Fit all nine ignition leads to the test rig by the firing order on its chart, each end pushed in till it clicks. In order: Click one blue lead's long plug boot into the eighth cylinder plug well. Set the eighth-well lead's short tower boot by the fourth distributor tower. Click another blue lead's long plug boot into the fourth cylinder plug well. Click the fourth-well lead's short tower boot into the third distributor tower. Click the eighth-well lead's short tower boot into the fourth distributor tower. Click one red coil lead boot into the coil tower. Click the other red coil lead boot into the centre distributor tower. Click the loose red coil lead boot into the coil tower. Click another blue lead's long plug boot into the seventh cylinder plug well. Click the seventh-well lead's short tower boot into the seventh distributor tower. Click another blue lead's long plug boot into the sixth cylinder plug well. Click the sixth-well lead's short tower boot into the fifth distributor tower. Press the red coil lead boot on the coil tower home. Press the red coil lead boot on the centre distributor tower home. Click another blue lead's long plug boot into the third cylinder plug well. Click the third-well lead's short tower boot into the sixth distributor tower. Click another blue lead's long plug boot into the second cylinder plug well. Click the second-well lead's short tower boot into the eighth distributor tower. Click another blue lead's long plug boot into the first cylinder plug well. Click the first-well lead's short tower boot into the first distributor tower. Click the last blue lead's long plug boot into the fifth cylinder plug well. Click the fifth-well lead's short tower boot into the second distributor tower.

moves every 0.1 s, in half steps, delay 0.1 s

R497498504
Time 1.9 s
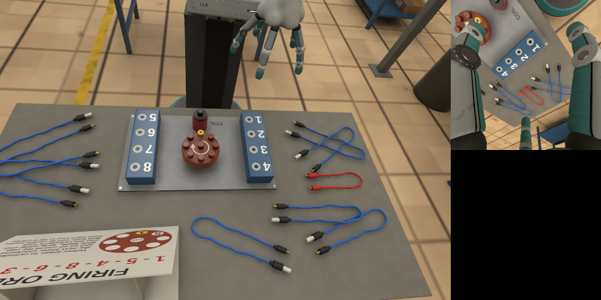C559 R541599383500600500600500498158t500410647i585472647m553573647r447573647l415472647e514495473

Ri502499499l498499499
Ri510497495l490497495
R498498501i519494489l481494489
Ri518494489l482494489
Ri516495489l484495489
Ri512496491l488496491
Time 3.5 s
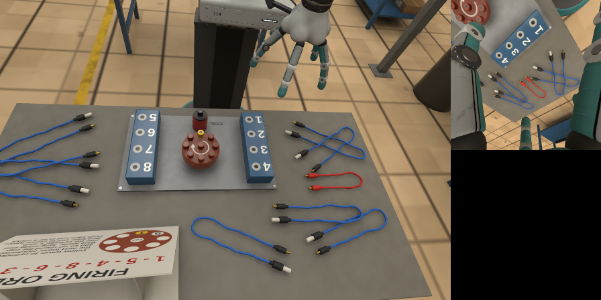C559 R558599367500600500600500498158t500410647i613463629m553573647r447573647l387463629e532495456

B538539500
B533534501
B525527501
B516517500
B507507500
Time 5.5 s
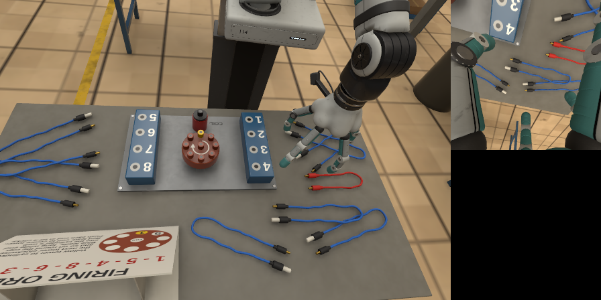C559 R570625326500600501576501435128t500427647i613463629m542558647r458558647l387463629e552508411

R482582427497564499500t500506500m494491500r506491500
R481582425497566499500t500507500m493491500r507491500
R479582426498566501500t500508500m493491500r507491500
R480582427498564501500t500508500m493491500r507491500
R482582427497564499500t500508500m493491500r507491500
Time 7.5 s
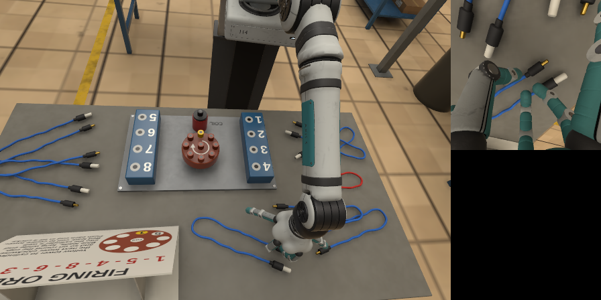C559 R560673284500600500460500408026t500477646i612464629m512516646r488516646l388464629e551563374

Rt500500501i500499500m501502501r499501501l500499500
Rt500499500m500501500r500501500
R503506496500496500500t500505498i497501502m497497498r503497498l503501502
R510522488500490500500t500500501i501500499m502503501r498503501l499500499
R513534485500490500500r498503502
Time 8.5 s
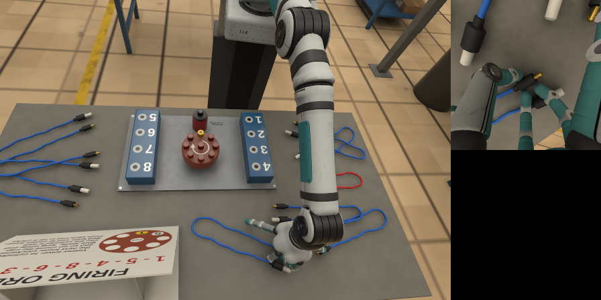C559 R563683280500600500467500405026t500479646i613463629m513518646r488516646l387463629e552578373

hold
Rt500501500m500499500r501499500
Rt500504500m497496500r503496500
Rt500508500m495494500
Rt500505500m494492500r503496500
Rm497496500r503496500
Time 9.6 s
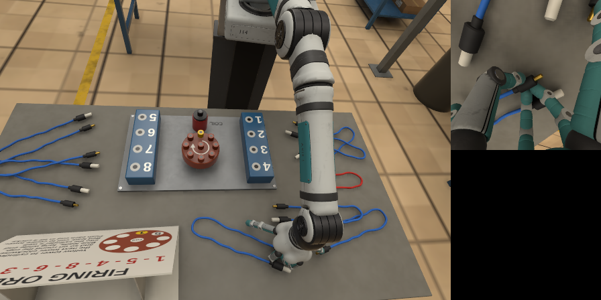C559 R563682280500600500467500405012t500486645i607465634m508512645r493512645l393465634e552576373

R499444503i494502505l506502505
R499440503i494502504m489481486l506502504
R499444503i494502504r510481486l506502504
R497466504i494502504l506502504
Ri493502504l507502504
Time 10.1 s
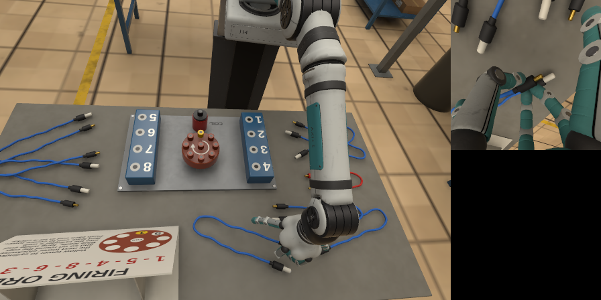C559 R563669280500600499467499405012t500486645i599468640m507512645r493512645l402468640e552566374

Ri493502504m490481486l507502504
Ri494502503l506502503
R497492504i495502503r509480486l505502502
R493470512500498500500
R487442524500494500500
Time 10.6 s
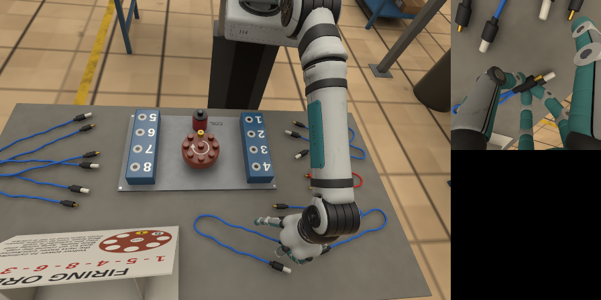C559 R563668280500600500468500405012t500486645i591471645m508512645r493511645l410471644e552566374

R477420540500492500500
R467410556500490500500
R457424577502490499500
R449444592502488499500
R443468602502488499500m491480486r508480486
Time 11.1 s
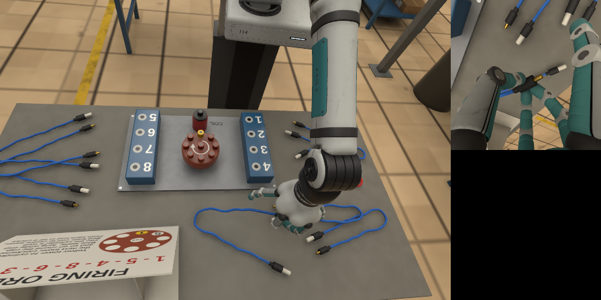C559 R553647298500600499477499403012t500486645i589471645m507512645r493511645l411471645e547533387

R439488608503490501500
R438498610503490501500
R438500610500488500500
R438500610500490500500
R438500610503490501500
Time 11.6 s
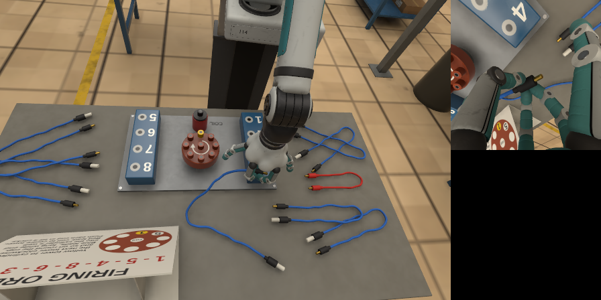C559 R537646328500600499488499401012t500486645i589471645m507512645r493511645l411471645e539514403

R438500610503490501500
R438500610501490502500
R438500610501490502500t500525482m492480487r507479487
R439500612502488499500
R438500610502488499500
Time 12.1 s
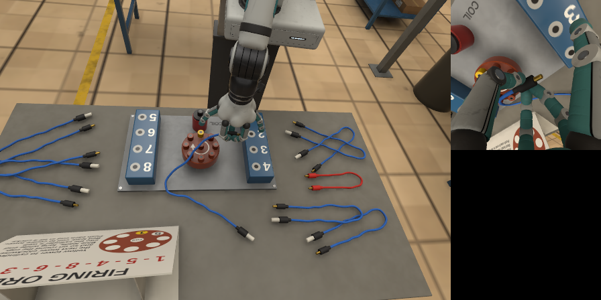C559 R520646358501600499498499400012t500485645i589471645m507511645r493511645l411471645e533503419

R440502610501490502500
R443508606501490502500
R447514597503490501500m493480487r506479486
R463532565
R483548528
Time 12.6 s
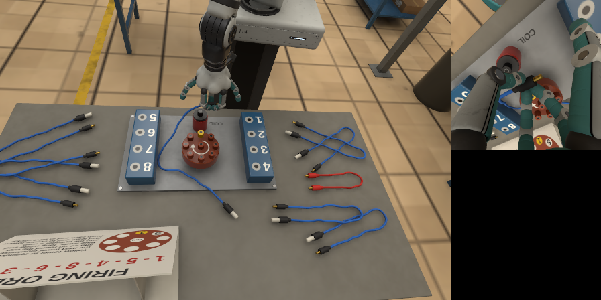C559 R506651384501600500507499400011t500485645i589471645m507511645r493511645l411471645e527500429

R495538509501500502500
R498514501m494480488r505479487
hold
hold
hold
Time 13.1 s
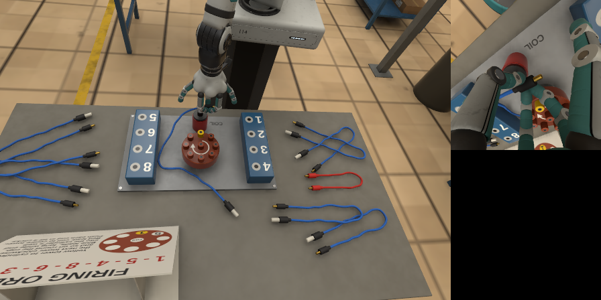C559 R505656385500600500507500400011t500485645i589471645m507511645r493511645l411471645e525502425

Rm495480488r504478487
hold
R499500503
hold
R500508504500508500500
R503516505500518500500
R502518504500516500500t500526481m496480488r503478487
R499514503
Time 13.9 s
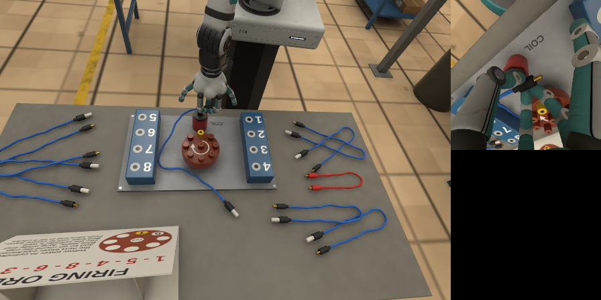C559 R505658385500600500499500400011t500485645i589471645m507511645r493511645l411471645e524503423

R498508501
hold
hold
R499502503m497479488r502478487
R499504503t500521486m501483492r499482491l500500501
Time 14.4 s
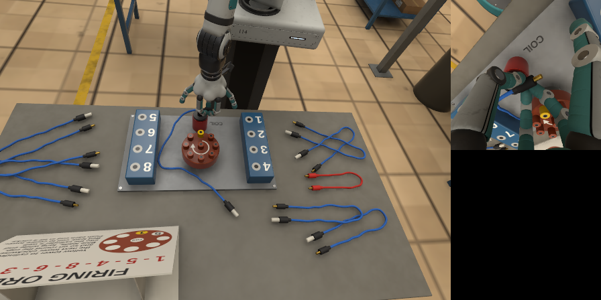C559 R505660385500600500498500400011t500485645i589471645m507511645r493511645l411471645e523504422

R498506501t500517490i499500500m503486495r496485494
R498508501t500515492m505489496r494488496
R498508501t500513493m504491497r494491497
R498510501t500512494m503493498r494493499
Rt500511494m502494498r494494500
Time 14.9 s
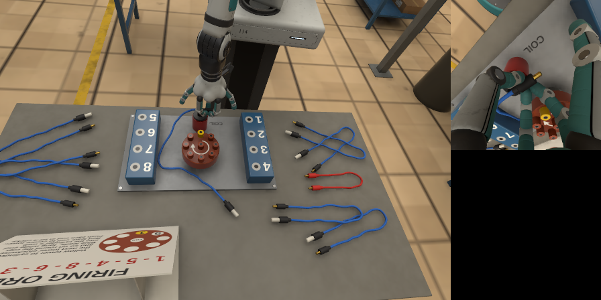C559 R505661385500600500498500400013t500484646i588471646m509511645r493511644l411471646e522505420

Rt500510495i501500500m501495498r496495500
Rt500508496m498497499r502495498l500500499
Rt500507496m498498498r502496497
Rm497497498
Rr502496498
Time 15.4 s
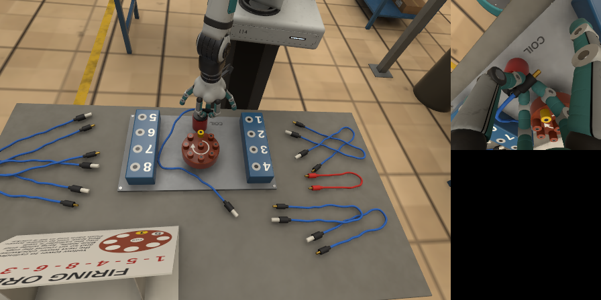C559 R505662385500600500498500400015t500485646i589471645m511511646r489511646l411471645e522505420

hold
Rt500507496
Rm497497498r503496498
hold
hold
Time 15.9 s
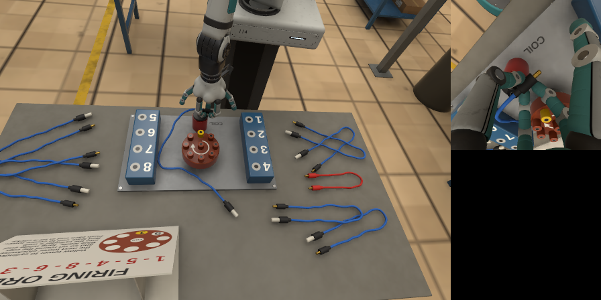C559 R505662385500600500498500400016t500484646i589471645m511512646r489512646l411471645e522505420

hold
hold
Rm496497497r504496497
Rt500512493i502499498m494493495r507493494l498499499
Rt500516491i502499499m491490493r509490492
R501496502t500512493i501500499m494492495r507491494l499500500
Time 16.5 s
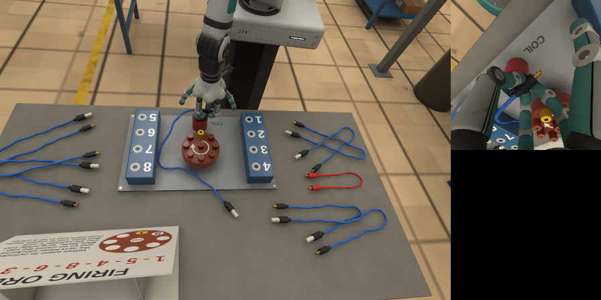C559 R505662385500600500498500400014t500486645i590471645m510512646r491513646l410471644e522505420

R504494503t500510494i499500500m495494496r505492495l501500501
R508492503t500510495
R511490504
R511484504
R512478503
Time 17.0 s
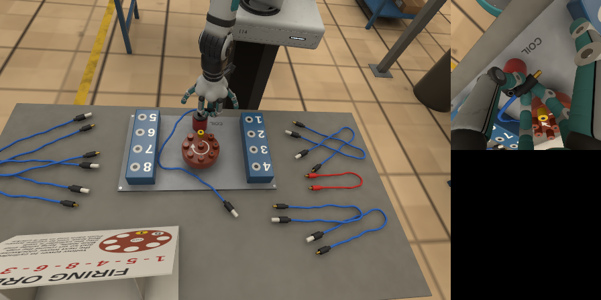C559 R507660385500600500498500400014t500486646i589471645m509512646r491513646l411471645e524503422

R510484502
R504492503
R499498503
hold
hold
